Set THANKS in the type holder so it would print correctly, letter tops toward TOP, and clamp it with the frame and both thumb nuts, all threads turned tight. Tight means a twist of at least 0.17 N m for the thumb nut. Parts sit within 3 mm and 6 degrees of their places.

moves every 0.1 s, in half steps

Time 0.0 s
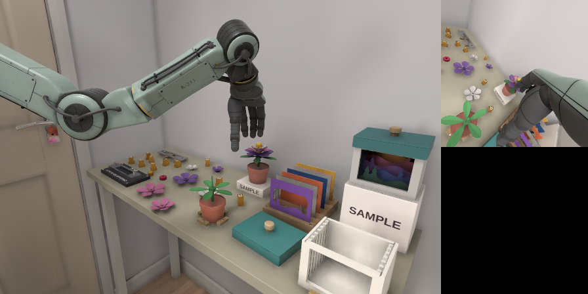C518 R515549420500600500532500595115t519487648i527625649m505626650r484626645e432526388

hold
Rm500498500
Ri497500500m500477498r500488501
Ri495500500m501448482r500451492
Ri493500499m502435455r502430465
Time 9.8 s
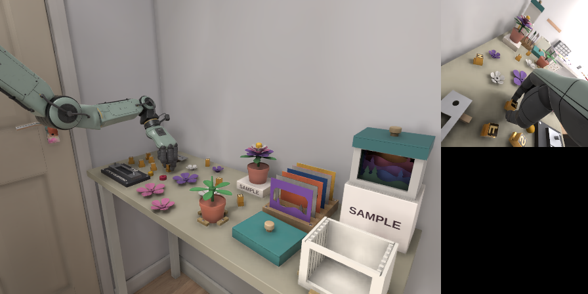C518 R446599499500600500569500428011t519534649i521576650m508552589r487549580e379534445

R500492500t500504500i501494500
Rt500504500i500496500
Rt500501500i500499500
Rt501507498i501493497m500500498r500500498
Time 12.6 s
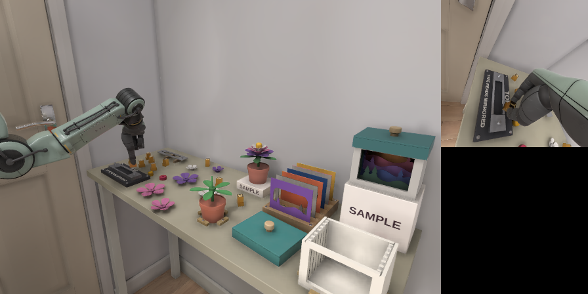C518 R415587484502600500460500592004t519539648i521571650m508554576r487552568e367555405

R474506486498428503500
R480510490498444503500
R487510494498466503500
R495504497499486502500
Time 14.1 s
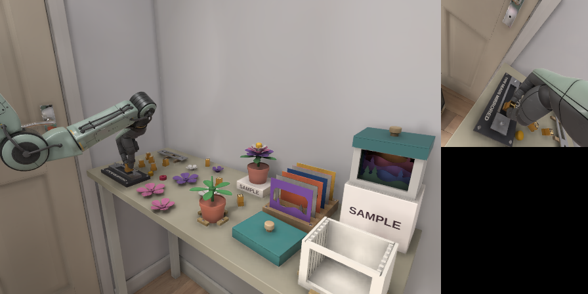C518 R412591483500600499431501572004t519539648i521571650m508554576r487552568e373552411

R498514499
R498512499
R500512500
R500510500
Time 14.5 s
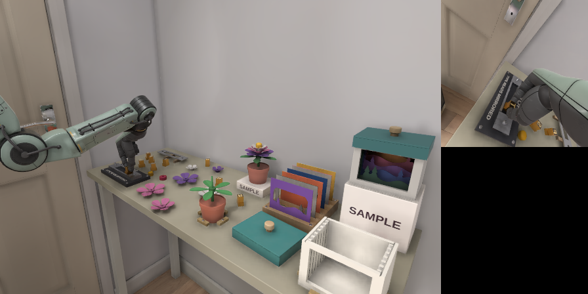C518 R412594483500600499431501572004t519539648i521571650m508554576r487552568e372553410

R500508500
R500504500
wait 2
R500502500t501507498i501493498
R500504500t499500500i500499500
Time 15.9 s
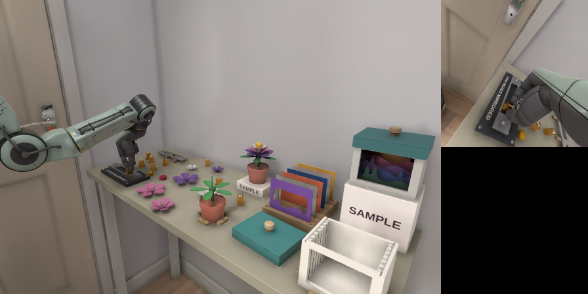C518 R412592483500600499431501572010t519535649i521574650m508554576r487551568e373553410

R516472505503506499500i499503500m500499504
R533472511505512496500i499503500m500499508r500499507
R560480521505522492500r500499506
R584490532507532488500t500499500r500499505
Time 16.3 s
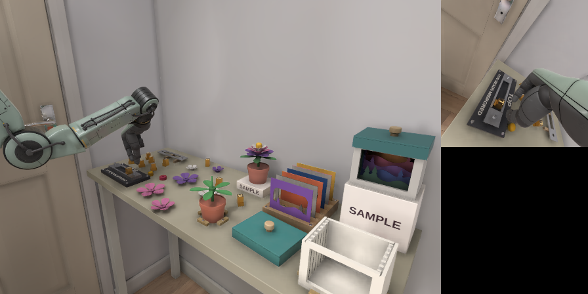C518 R419586486504600502438501579011t519535648i520578650m509552584r487549576e376551412

R595494536509536486500m499500503r500499504
R597498537509536486500m499500503
R597500537508536484500
R599500539507538481500m500500503
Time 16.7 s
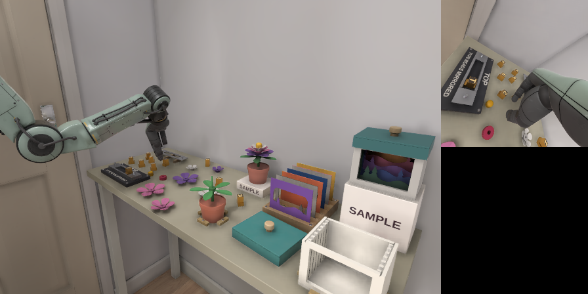C518 R441586494514599505462501592012t519535648i520578650m508552587r487548580e383548415

R599500539506538483500
R598500540505536482500
R598502540503536481500
R598502540503538481500
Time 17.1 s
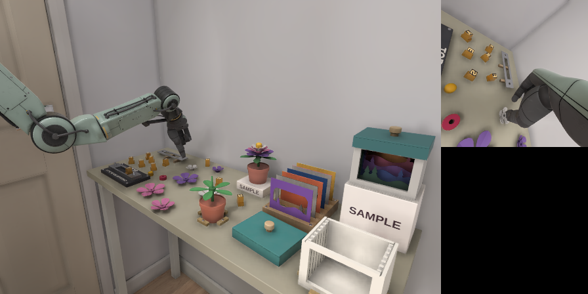C518 R464586503527596502490501599012t519535648i520578650m508552589r487548580e389543421

R593502540503536481500
R587504538502532482500
R569508529500526486500
R545512522500518488500
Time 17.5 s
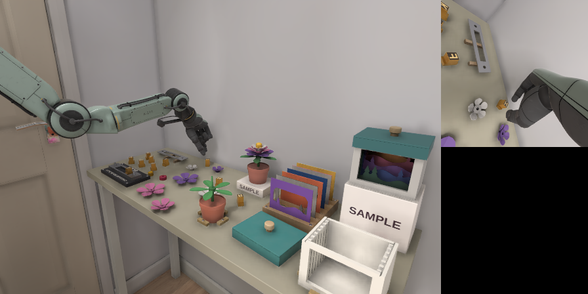C518 R483587510537593494514501599012t519535648i520578650m508552589r487548580e396535429

R521508511500510493500
R505502503
hold
R498502499
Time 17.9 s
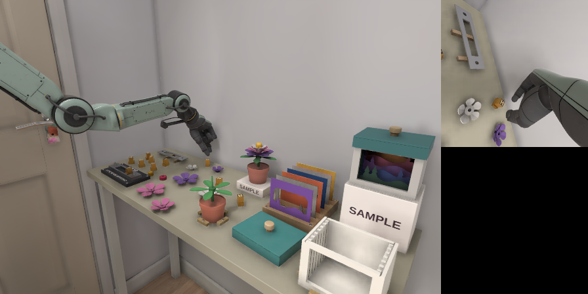C518 R486588512539592492519501598012t519535648i520578650m508552589r487548580e397534430

hold
hold
hold
R493518507500498500500
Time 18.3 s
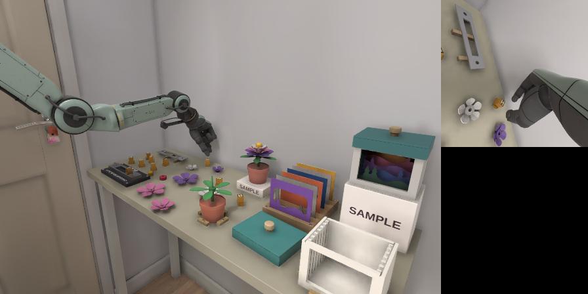C518 R486588512540591492518500598012t519535648i520578650m508552589r487548580e397534430

R489538514
R493544512
R496540507t500501500i500498500
R499526502t500504500i500495500
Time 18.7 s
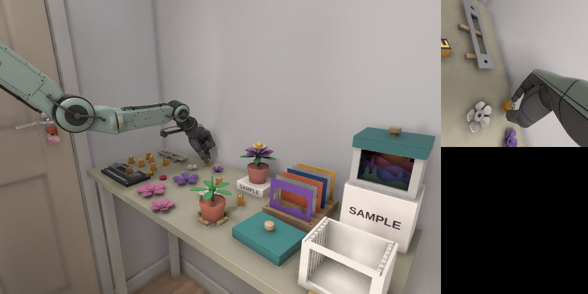C518 R484598514539592492518501598011t519535648i520577650m508552589r487548580e397533432

R500510500
Rt500504500i500495500
Rt500504500i500495500
Rt500499500i500499500
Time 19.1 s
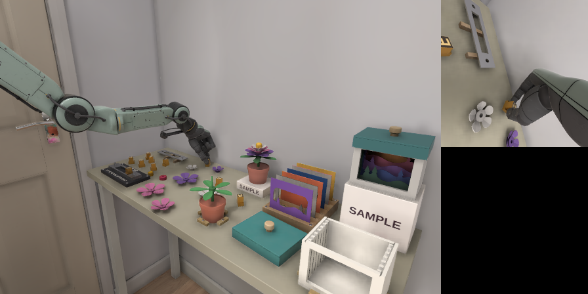C518 R485598514540592492518501598005t519538649i521573651m508552590r487548580e397533432

Rt501505498i501494498m500500499r500500499
R498496499t501511497i502489496m500500496r500500496
R498472499t502516495i503486495
R492448497m500500496r500500496
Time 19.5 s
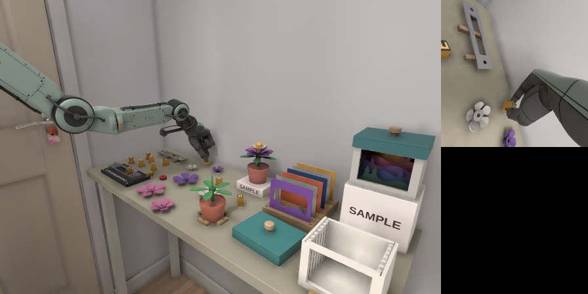C518 R484594514540591493518500598003t520539648i522571650m508552586r487548576e396533431

R470444491500506500500m500500496r500500497
R450452482500512500500i501486495m500500496r500500497
R436460478500516500500m500500496r500500497
R417474474500520500500m500500496r500501497
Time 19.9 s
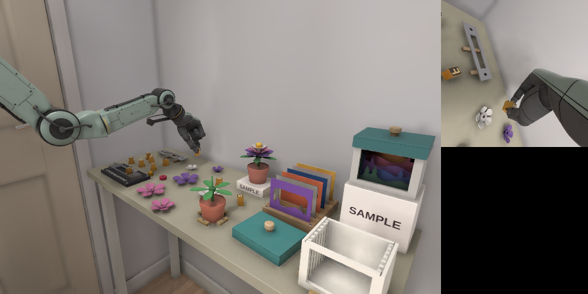C518 R472584510539592490527499596003t519540648i521571650m508553581r487548572e387541427

R401488466497524501500
R391498462497526501500m500500496r500501497
R389500463499526502500
R387502462499526502500
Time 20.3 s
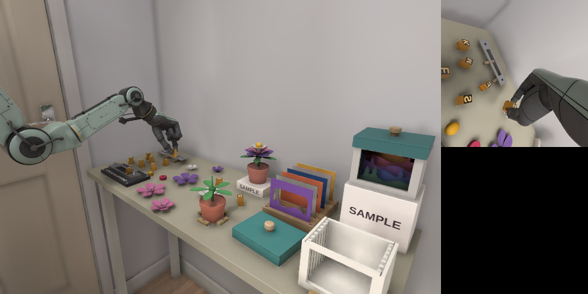C518 R448583501536592483545500589003t519540648i521571650m508553577r487550569e370551418

R387502462497526501500m500501498r500501498
R387502462497528501500
R389502463497528501500
R391504462497526501500t502514496r500501499
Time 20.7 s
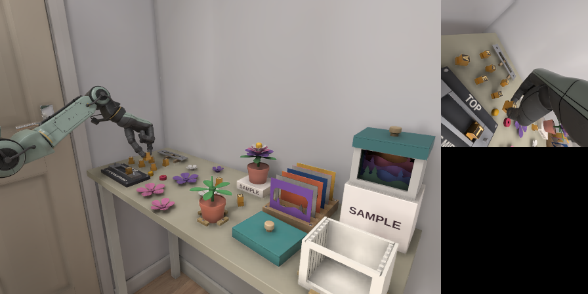C518 R423583492532592475562500579004t519540648i521571650m508554575r487550568e356556408

R398506464499524502500
R417510471499520502500
R443512481497514501500
R470510491
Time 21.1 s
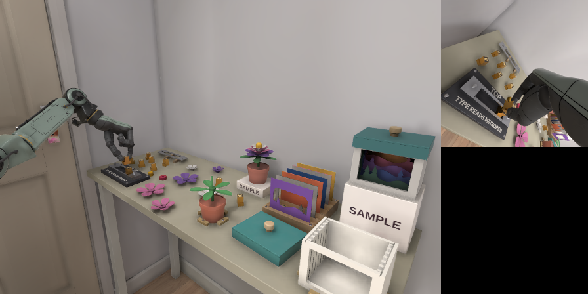C518 R407585486529591471571500570004t520540648i521571650m508554575r487551567e349558401

R491504499498502503500
R500500500
hold
hold
hold
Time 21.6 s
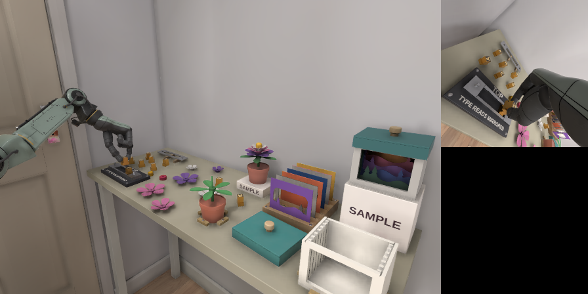C518 R407585486527592471572501570004t520540648i521571650m508554575r487551567e349558401

R499510502501500498500
R499520502502502497500
R500522500
R500522500
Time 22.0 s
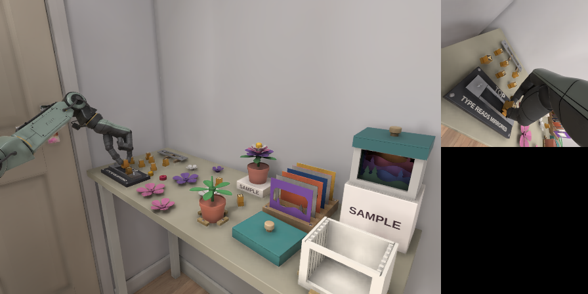C518 R407588487528591471572499569004t520540648i521571650m508554575r487551567e349558400

R501522498
R501520498
R502518497
R502516497
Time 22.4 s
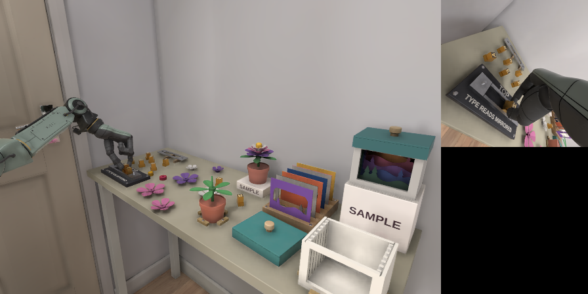C518 R407593486528591471572499569004t520540648i521571650m508554575r487551567e348559398

R502510497
R503504495
R503502495
R505500496
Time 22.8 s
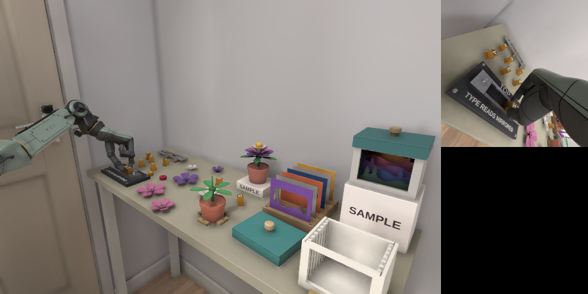C518 R408595485528591471572499569003t520540648i521572650m508554575r487551567e348559398

R502500497
R502500497
R501500498
hold
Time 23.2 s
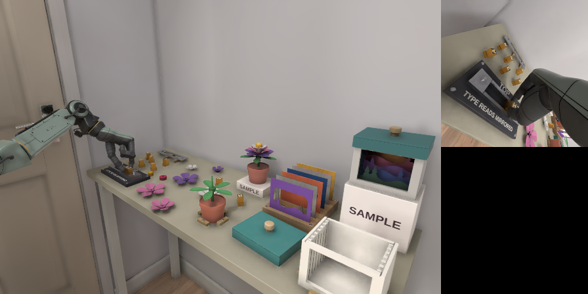C518 R409595485528591471572499569004t519540648i521572650m508554575r487551567e348559397

hold
R500502500t501507498i501493498
Rt501500500i500499500
Rt500499500i500501500
R500500500
R500498500t500499500i500501500
R500492500500498500500t500499500
R499470502500494500500t500497500i499503500
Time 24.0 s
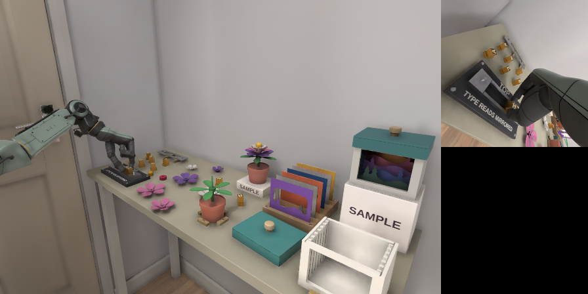C518 R409594485529591471572499570007t519538648i521574650m508554575r487551567e348559397

R498452506502486501500
R494460517502464504500t500499500m500500502r500499502
R493480526502440504500t500499500i500501500r500498506
R492490531502432504500i500501500m500500506r500499508
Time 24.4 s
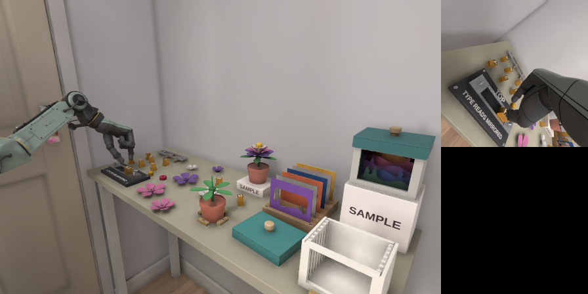C518 R408586489533592481550500586010t519536648i521577650m508553577r487550569e348559395

R492496531501434506500m500497508r500499507
R492498531503436507500m500499509r500499506
R494500529503436507500r500499505
R494500529501436506500m500502504
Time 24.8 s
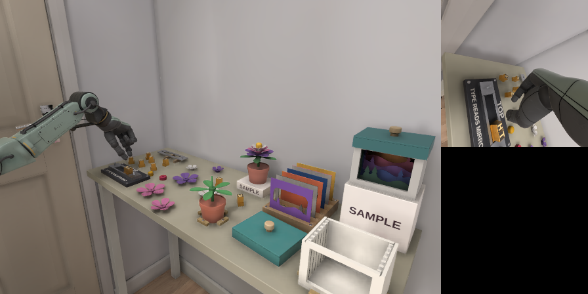C518 R406586497535594499503500600011t519535648i521578650m508552586r487549578e350559396

R495500530500434507500m500500503
R496502533498430506500m500500503
R496502536498426506500
R495500537496424507500
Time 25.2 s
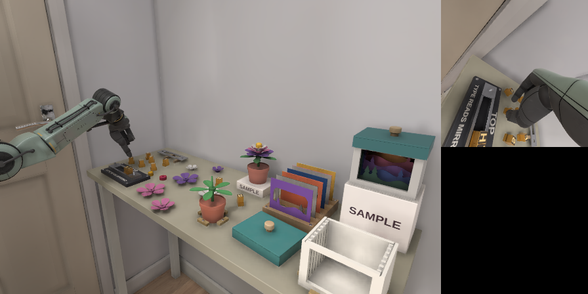C518 R405586504528595516451500587011t519535648i521578650m508552589r487549580e359556406

R496500540493422507500
R496500540494422506500
R496500536494426506500
R496500533494432506500
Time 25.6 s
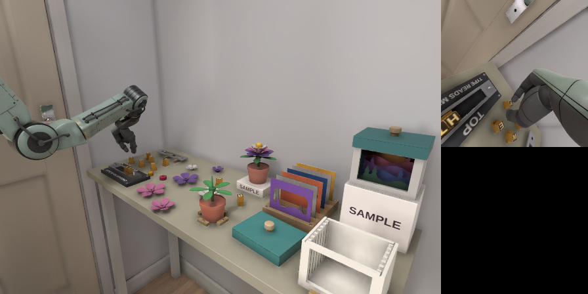C518 R403586513513596523411501545011t519535648i521578650m508552590r487549580e374548424

R496498533495440504500
R497500531494446501500
R496500528496448500500
R496502526496452500500
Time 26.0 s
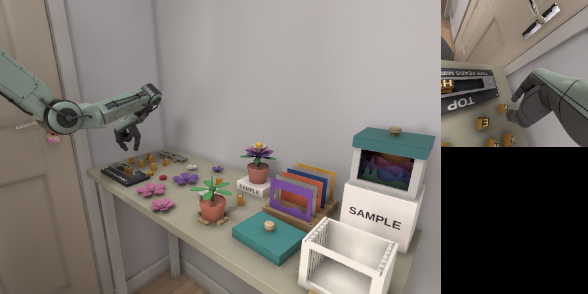C518 R402586520501597523400500502011t519535648i521578650m508552590r487549580e383535441

R497506524496458500500
R499508521497462498500
R500506512498476499500
R498502503
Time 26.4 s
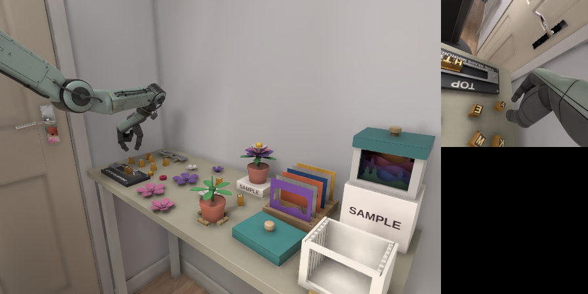C518 R401588524495598520403500475011t519535648i521578650m508552590r487549580e387523453

hold
hold
hold
hold
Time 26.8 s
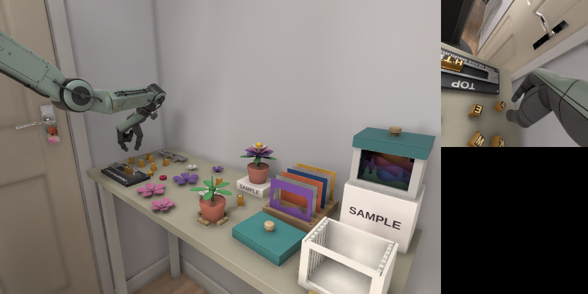C518 R401588524495598520403500475011t519535648i521578650m508552590r487549580e387523453

R495518492
R492536483
R492544486
R497540493i500498500
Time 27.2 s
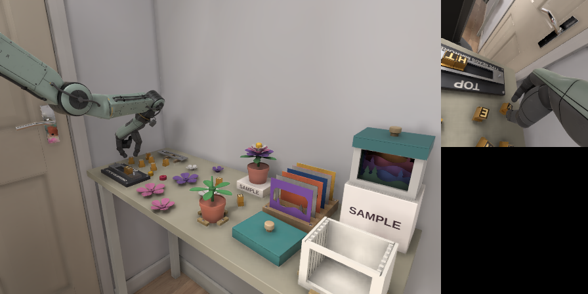C518 R399595522495598520403500475011t519535648i521578650m508552590r487549580e386525451

R499526497t500504501i500494500
R500512500
Ri501494500
R500500500t500503500
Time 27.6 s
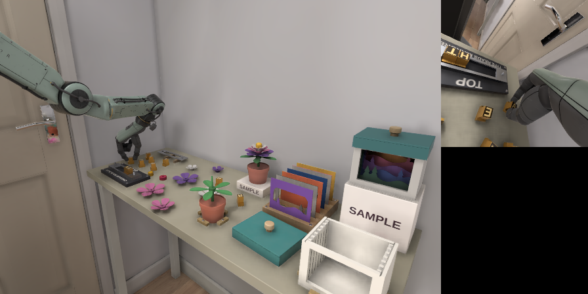C518 R399598522495598520403500475006t519538649i521572651m508552590r487549580e386525451

Rt501506498i501494498m500500499r500500499
Rt502512496i502489496m500500496r500500496
R500496500t502517494i503485494
R499470497500502500500m500500496r500500496
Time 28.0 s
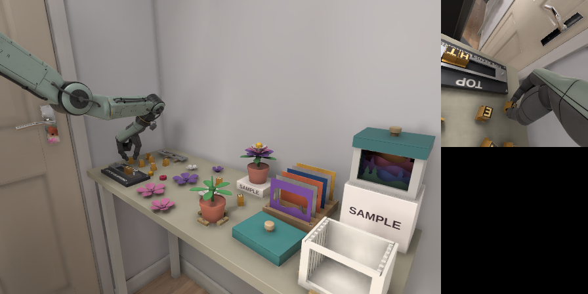C518 R399597522495598520403500475003t519540648i522571650m508552586r487549576e386525451

R500444496500508500500i502485495m500500496r500500497
R501446491500522500500m500500496r500500497
R501460484500536500500t502514496m500500496r500500497
R501468479500542500500m500500496r500501497
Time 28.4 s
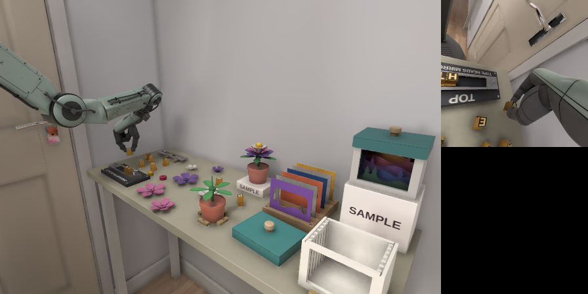C518 R400586519500598521400501495003t519540648i522571650m508553581r487549572e383532444

R501472479500546500500
R502482475500558500500m500500496r500501497
R502492471502568501500
R501498468502574501500
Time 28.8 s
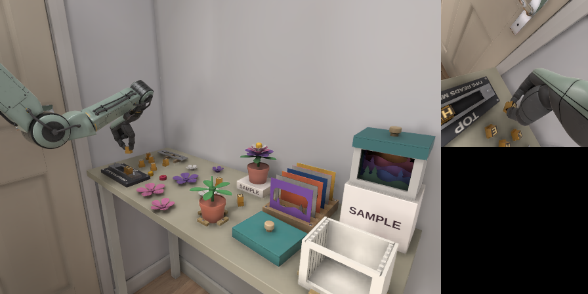C518 R401583513509598519409501541003t519540648i522571650m508553577r487550569e377544430

R502500466500578500500t502515496m500501498r500501498
R504500464500580500500
R505500465500582500500
R504500467500582500500
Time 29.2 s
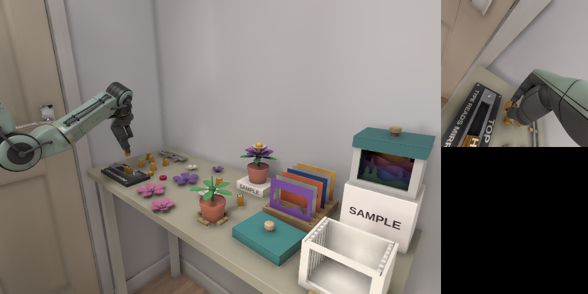C518 R402583505518598509450501587004t519540648i522571650m508554575r487551567e365554413

R504500467500578500500
R505500470501574498500
R504500472501572498500
R504502472498572499500
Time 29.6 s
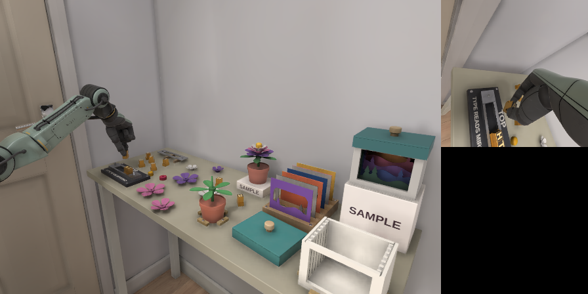C518 R403583498520598499506500600004t519540648i522571650m508554575r487551567e354558401

R506502471498570499500
R505502473498570499500
R505502473498570499500
R506506475498562499500
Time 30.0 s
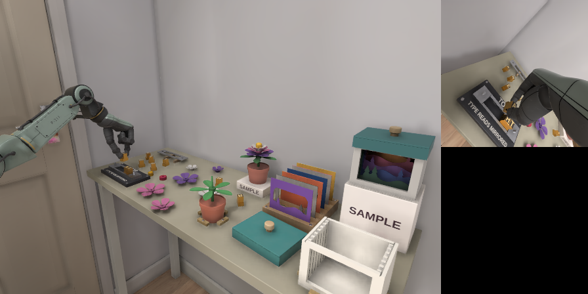C518 R405583491516598489556500583004t519540648i522571650m508554575r487551567e350559397

R506512480498552499500
R503512488498534499500
R500506496498514499500
hold
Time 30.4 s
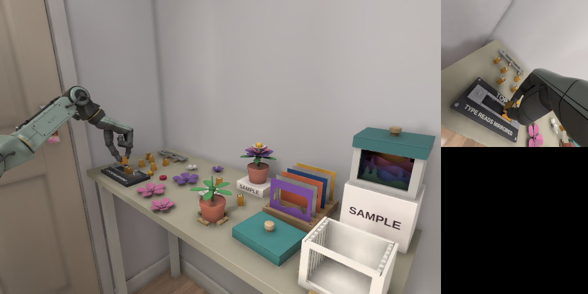C518 R405585488514598485572500569004t519540648i522571650m508554575r487551567e349559398

hold
hold
R500508500501500498500
R498518499503500499500
R498522499503500499500
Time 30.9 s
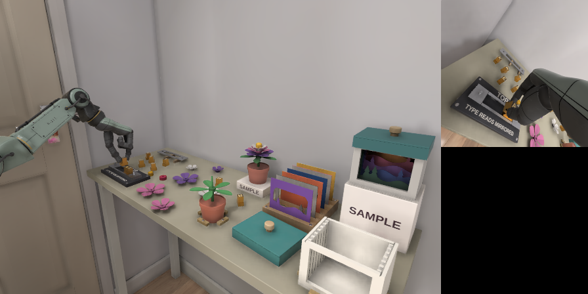C518 R405587488514598486572500569004t519540648i522571650m508554575r487551567e349559397

R500520500
R501520498
R501518498
R502516497
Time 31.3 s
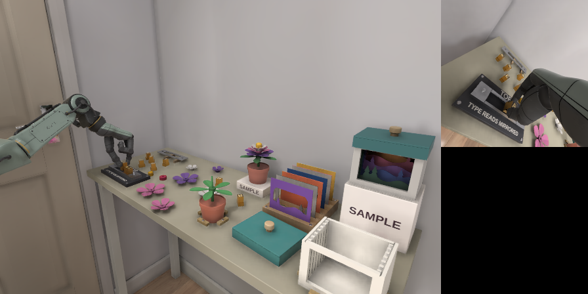C518 R405591488514598486572499569004t519540648i522571650m508554575r487551567e348559395

R504514498t503515496r500501500
R503512499
R500510500
R500506500
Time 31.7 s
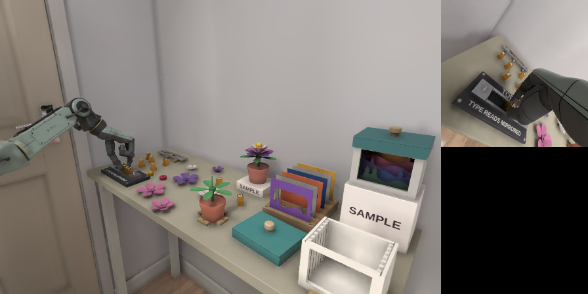C518 R406594488514598486572499569004t520540649i522571650m508554575r487552567e348559394

hold
hold
R500500500t502511497i501489497
R500502500t501504499i501496499
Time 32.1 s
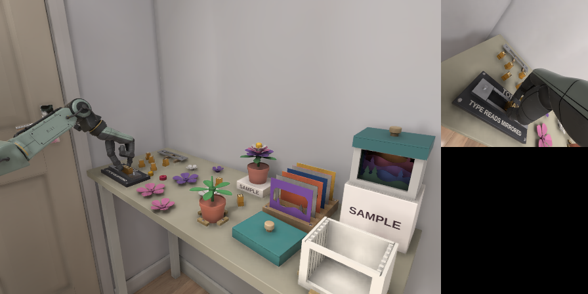C518 R406595488515598487572499569004t520540649i521571650m508554575r487552567e348559394

Rt500499500i501500500
R500500500i500501500
R500498500t500499500
R500492500t500499500i499501500
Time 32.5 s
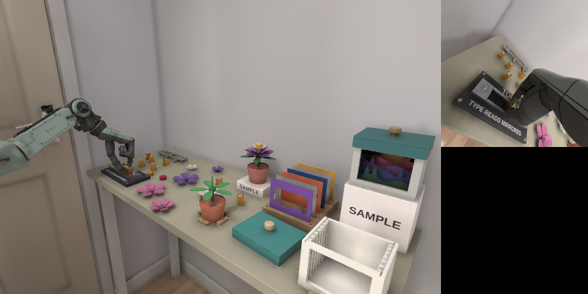C518 R406594488515598487572499569007t519538649i521573651m508554575r487552567e348559394

R500472500t500497500i499503500
R503448499t500496499i499505499m500499503r500499503
R517426496502500501500t500497500m500499505r500499506
R538416493502498504500t500499500i500502500m500499510r500499506
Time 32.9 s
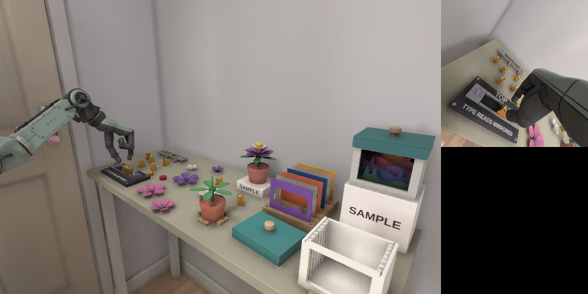C518 R407584487514598488572498569012t519534648i521577650m509553578r487551570e349559397

R568432486501496506500m499501506r500499507
R593458480503496507500m500500504r500499506
R605480476506494506500m500500503r500498505
R609494477506494506500m500500503
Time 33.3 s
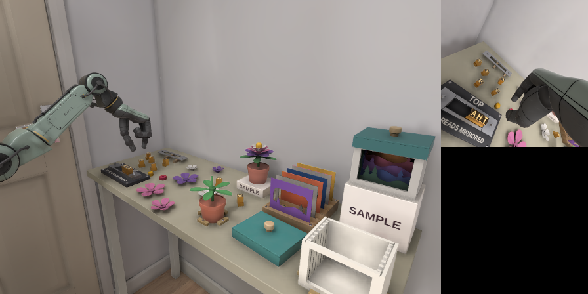C518 R426573484510599491569500572012t519534649i521578650m508552585r487549578e357557403

R609498477506494506500r500499502
R608500478506494506500m500500503r500500501
R608500478506496506500
R609500477506496506500m500500502
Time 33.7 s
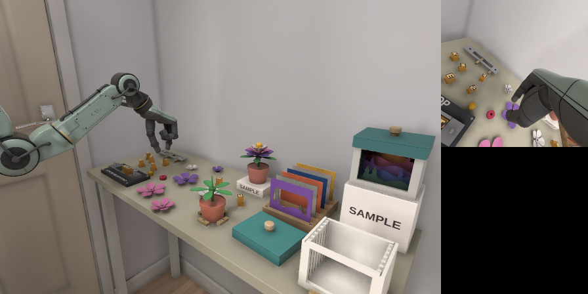C518 R450573479504600495566501575012t519534649i521578650m508552589r487548580e371554408

R605502476506494506500
R598504479507494504500
R576506484505496503500
R551510490
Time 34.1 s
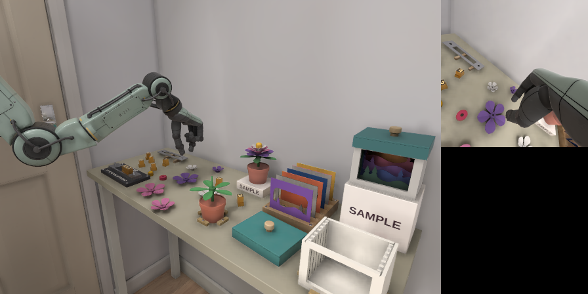C518 R471574474499600500562501578012t519534649i521578650m508553589r487548580e386548409

R525508494
R506502499501500498500
hold
hold
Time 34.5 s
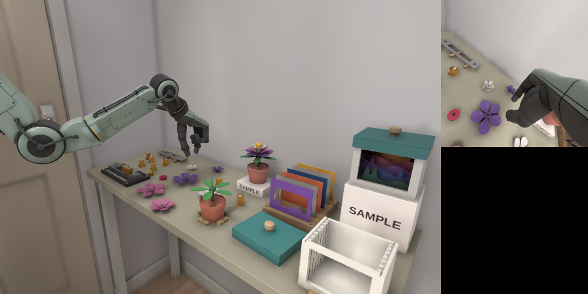C518 R474575474500600500562500578012t519534649i521578650m508553589r487548580e388547409

R499500502
R498500503
B500500499
R496500502 B500500498
